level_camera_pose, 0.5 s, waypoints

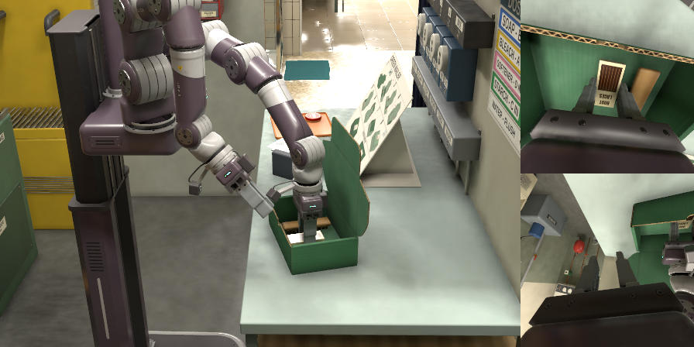R -11 717 1283, 66 70 -27, 7 31 95, 33. L 87 889 1451, -1 100 1, -20 -1 98, 38. Base. Camera 909, -1 44 90, 100 3 0
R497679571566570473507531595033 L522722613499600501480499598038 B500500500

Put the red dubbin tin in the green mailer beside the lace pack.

L522723613499600501480499598053
